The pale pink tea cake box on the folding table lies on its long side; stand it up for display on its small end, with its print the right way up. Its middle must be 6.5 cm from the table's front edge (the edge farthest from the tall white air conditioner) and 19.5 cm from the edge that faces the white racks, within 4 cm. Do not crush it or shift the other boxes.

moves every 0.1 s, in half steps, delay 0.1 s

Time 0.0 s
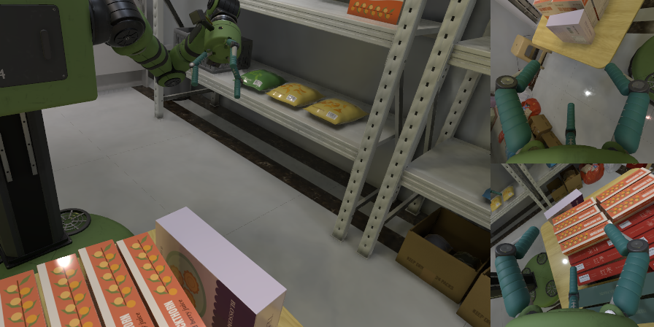C531 R435551294579547538551484415102e346565307 L497562433507553416402517503102e455582511

hold
Le508510490
Le517528474
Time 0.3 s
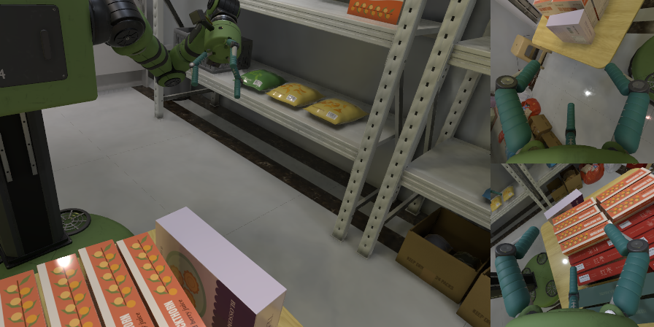C531 R435551294579547538551484415102e346565307 L497562433507554416402517503102e455582511

Le527540459
Le534546450
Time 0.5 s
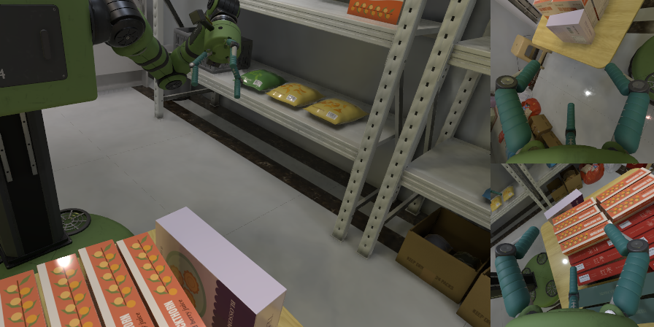C531 R435551294579547538551484415102e346565307 L497562433507553416402517503102e456583510

Le536544445
Le539542443
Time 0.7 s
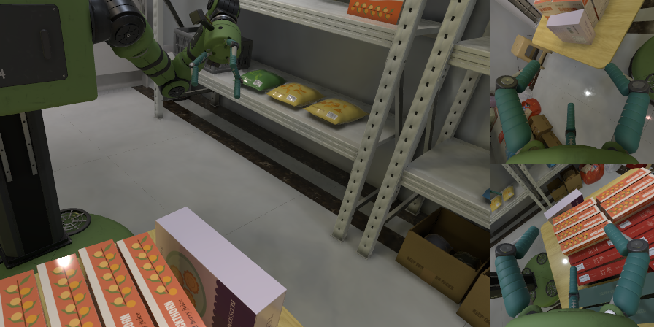C531 R435551294579547538551484415102e346565307 L497562433507553416402517503102e458587505

Le540538440
Le541534438
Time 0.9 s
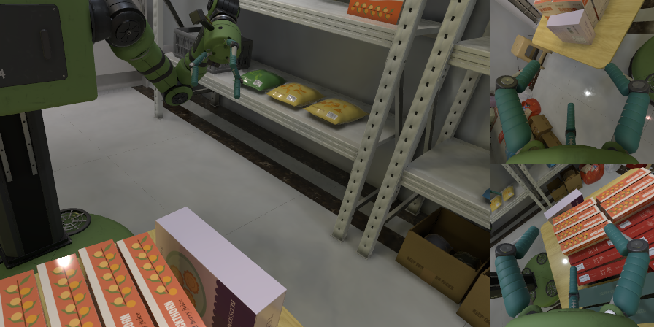C531 R435551294579547538551484415102e346565307 L497562433507553416402517503102e463593498

Le541530436
L506500494
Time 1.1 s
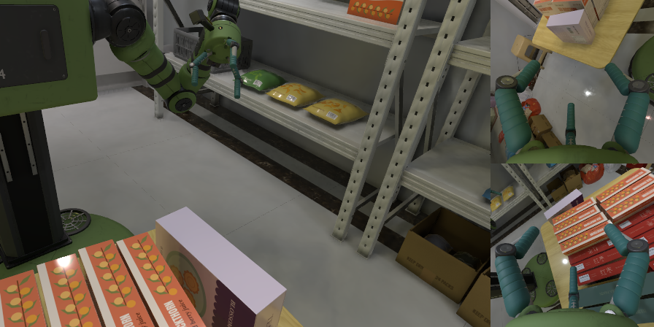C531 R435551294579547538551484415102e346565307 L497562433507553416402517503102e466595493

L514502484
L529504464503498503500
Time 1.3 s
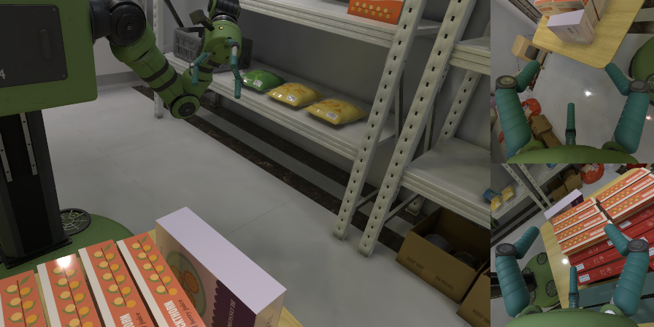C531 R435551294579547538551484415102e346565307 L498562432507553416401517503102e469596490

L548508440507494505500
L560512419514486509500
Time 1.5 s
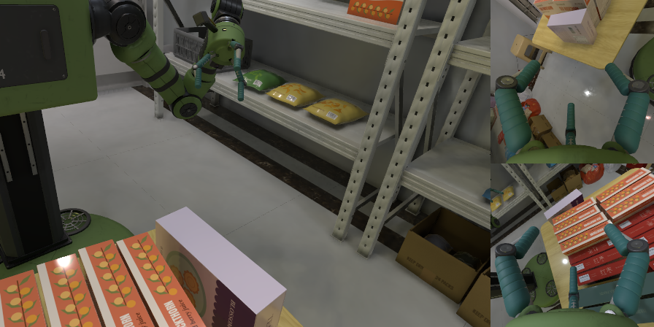C531 R435551294579547538551484415102e346565307 L500563429507554416401516502102e470596490

L563514403520480515500
L554514398527474520500
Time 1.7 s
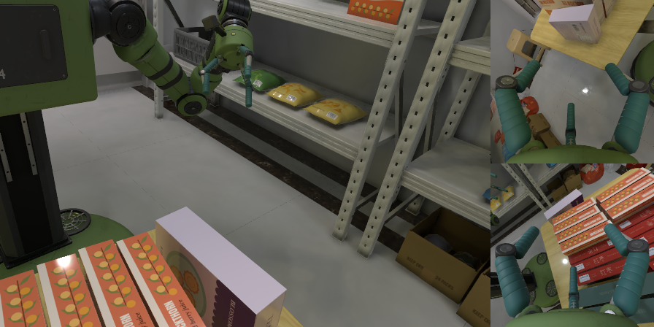C531 R435551294579547538551484415102e346565307 L506564422508558419401513499102e474593490

L542516398529472521500
L525516409530472519500
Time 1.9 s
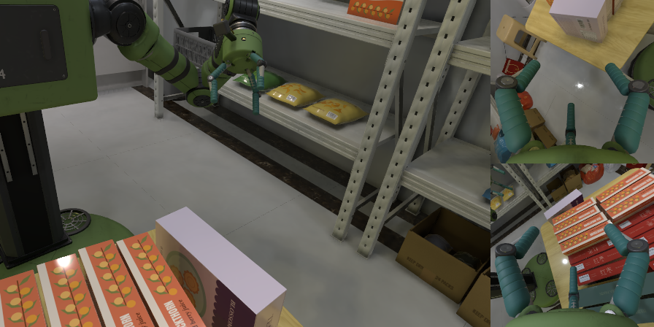C531 R435551294579547538551484415102e346565307 L510565413510565425400507493102e481586491

L510514421526476517500
L503512431522478516500
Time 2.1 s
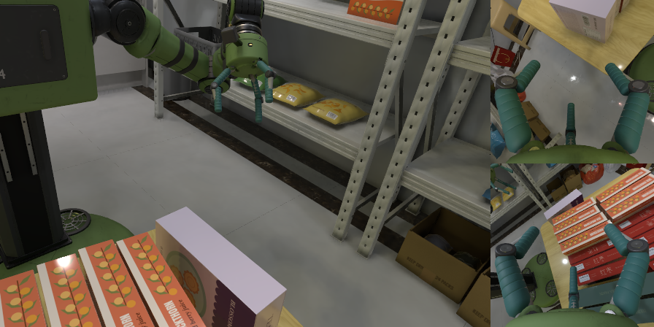C531 R435551294579547538551484415102e346565307 L512566405512572432401502486102e490576492

L497512442518480515500e556386490
L495512452517482512500e548422466
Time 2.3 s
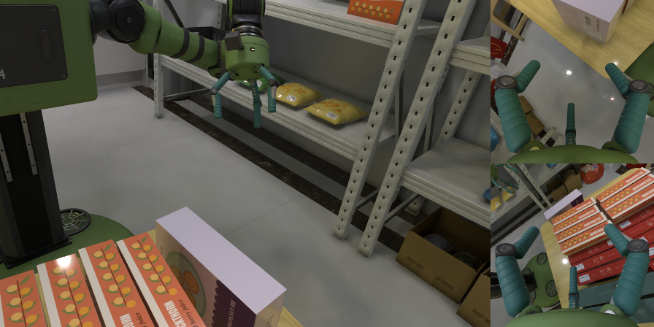C531 R435551294579547538551484415102e346565307 L512567399512577438402499480102e496566492

L494512458515482512500e542466445
L492510455515484512500e542502421
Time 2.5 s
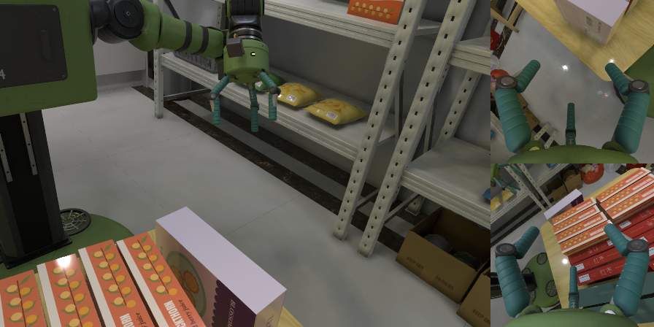C531 R435551294579547538551484415102e346565307 L512569394513582444404496473102e502556487

L486514442521482514500e546528380
L479514427526478515500e547526353
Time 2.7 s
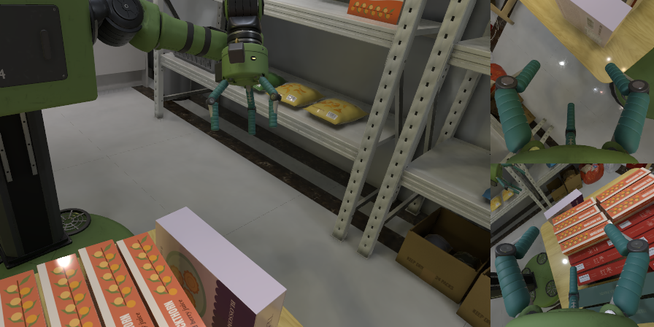C531 R435551294579547538551484415102e346565307 L511570392512584447405494469102e504557484

L473518412530476517500e538516329
L471520405532474517500
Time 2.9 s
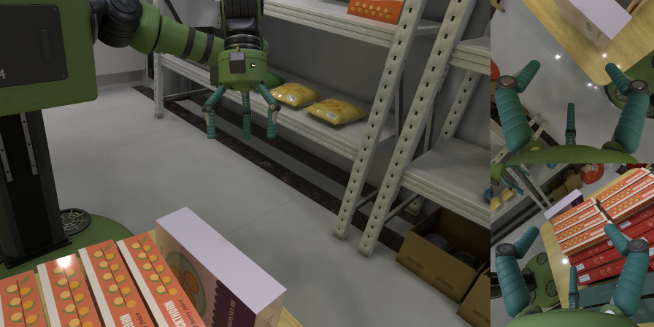C531 R435551294579548538551484415102e346565307 L509571385511589455408492463102e508560472

L473522402535472516500
L476524399535472516500
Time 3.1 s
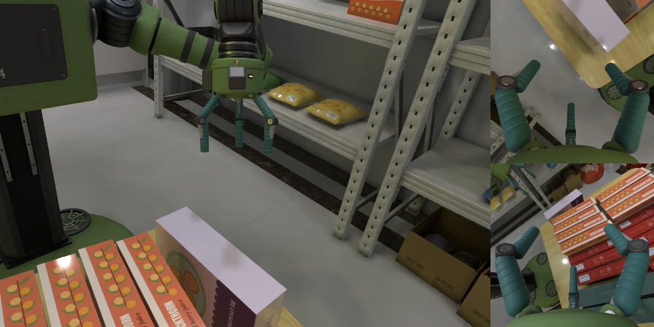C531 R435551294579547538551484415102e346565308 L506573375508594467412491453102e511560450

L482528394533472514500
L486532394533472514500e476468361
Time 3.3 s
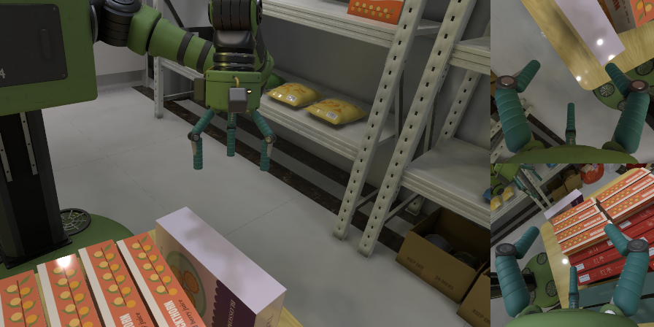C531 R435551294579547538551484415102e346565308 L505575368507597475416492446102e511560443

L494538396533472514500e474448379
L502542403530472512500e471438393
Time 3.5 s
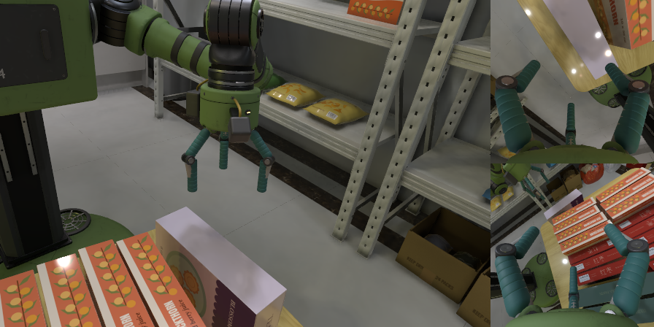C531 R435551294579547538551484415102e346565308 L504578359504599486421495439102e509558430

L505540424523478508500e473446419
L506534445513486505500e478462446
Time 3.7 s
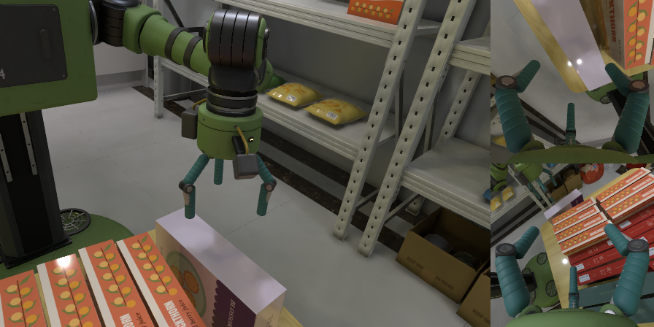C531 R435551294579547538551484415102e346565307 L504582349501600498427499431102e505550416

L507522468e488478473
L503512484
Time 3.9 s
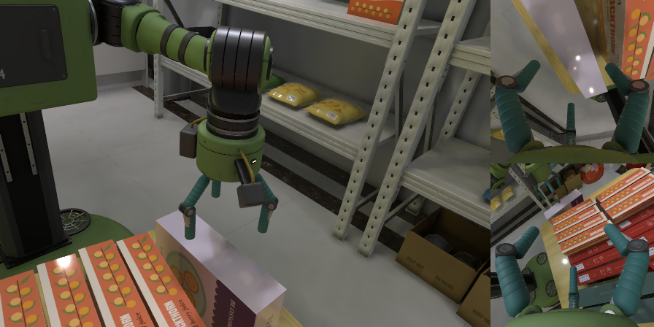C531 R435551294579547538551484415102e346565307 L504584347500600501429501430102e504548414

hold
hold
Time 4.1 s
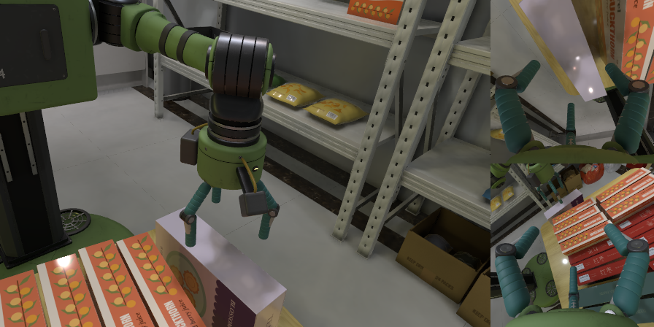C531 R435551294579547538551484415102e346565308 L505585345500600500429501429102e503547412

hold
hold
L502510501
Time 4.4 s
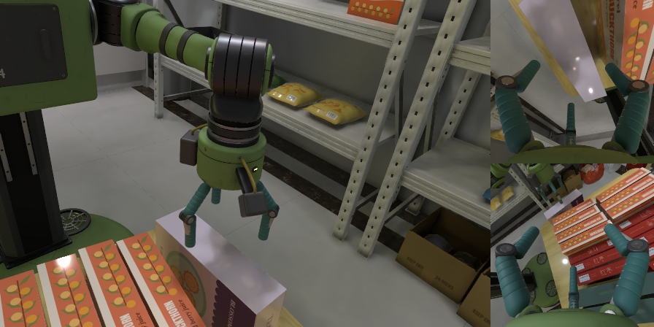C531 R435551294579547538551484415102e346565308 L505585345500600500429500429102e503547413

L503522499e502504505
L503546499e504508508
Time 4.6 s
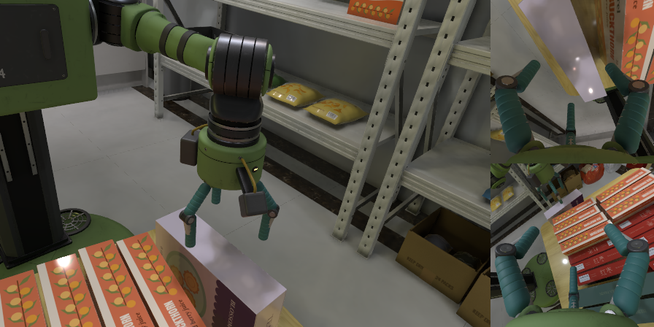C531 R435551294579547538551484415102e346565308 L505586345500600500429500429102e504548413

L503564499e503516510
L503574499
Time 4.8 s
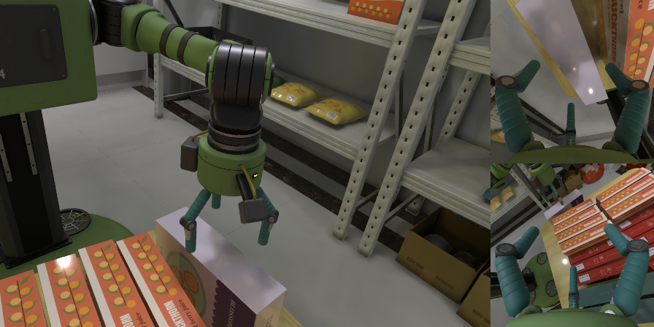C531 R435551294579547538551484415102e346565307 L505590345500600500429500429102e504548414

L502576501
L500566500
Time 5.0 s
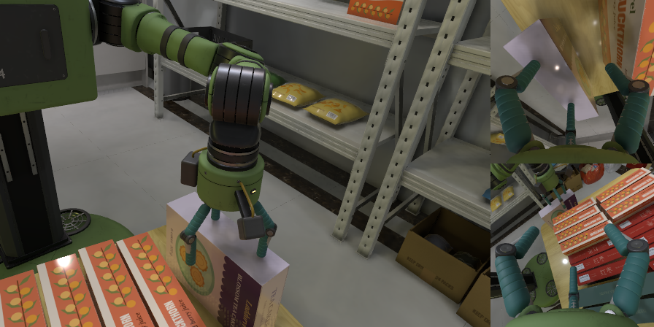C531 R435551294579547538551484415102e346565308 L505595345500600500429500429102e504550414

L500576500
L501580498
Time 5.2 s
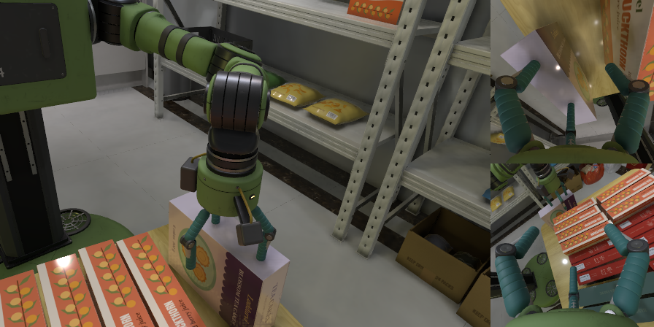C531 R434550294579547538551483415102e346565308 L505595345501600501429501430102e503550414

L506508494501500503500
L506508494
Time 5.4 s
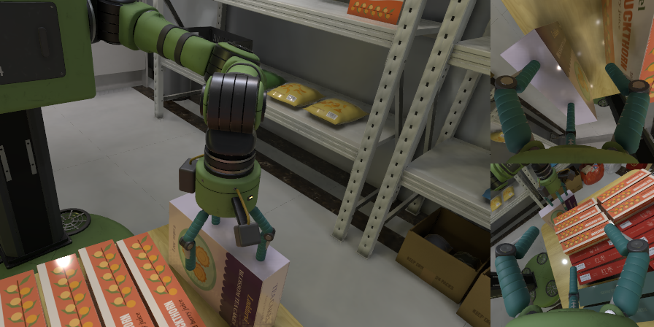C531 R434550295580547538551483415102e346565308 L505596346503600502429504430102e503550412

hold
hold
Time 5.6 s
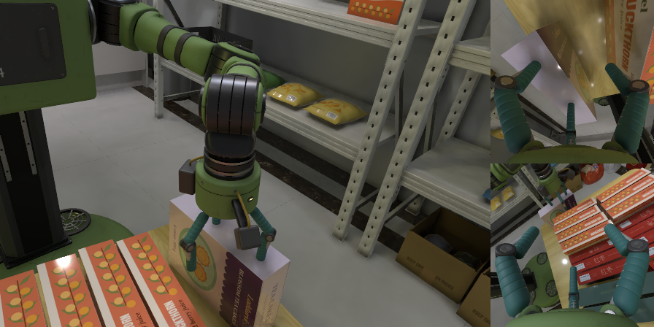C531 R435551294579547538551484415102e346565308 L506595345503600504429505430102e503549412

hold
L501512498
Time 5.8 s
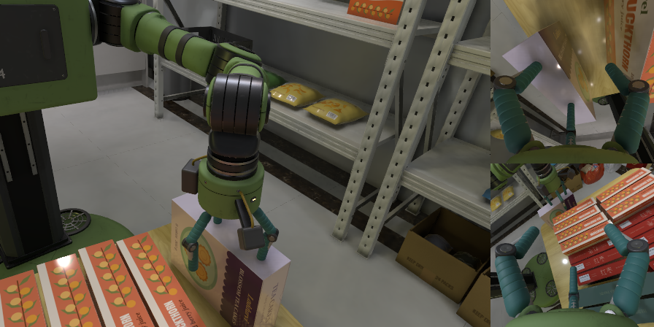C531 R435551294579547538551484415102e346565308 L506595345502600503429504430102e503549412

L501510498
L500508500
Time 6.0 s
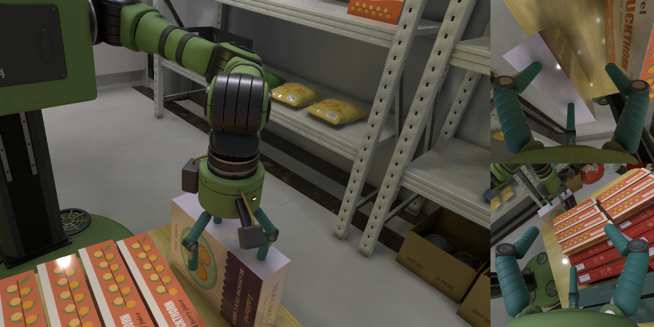C531 R435551294579547538551484415102e346565308 L506595345502600503429503430102e503549412

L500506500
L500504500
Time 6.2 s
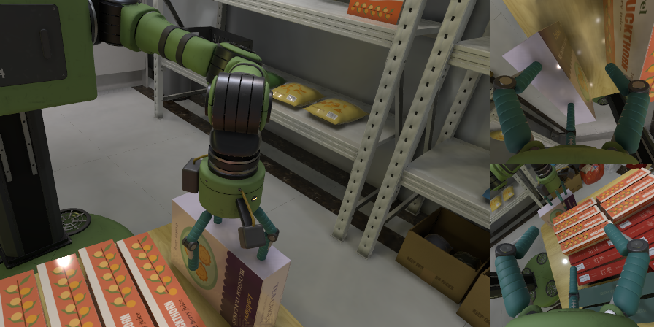C531 R435551294579547538551484415102e346565308 L506595345502600502429503430102e503549413

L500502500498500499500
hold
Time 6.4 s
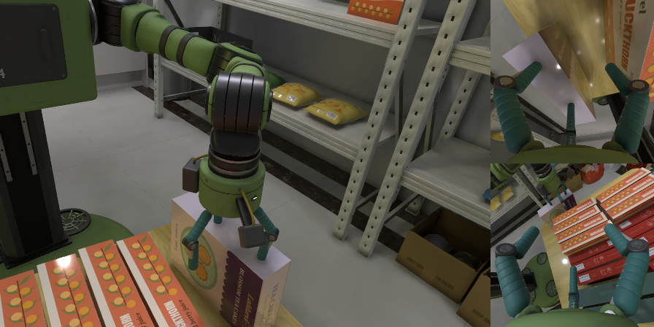C531 R435551294579547538551484415102e346565308 L506595345501600502429503430102e503549413

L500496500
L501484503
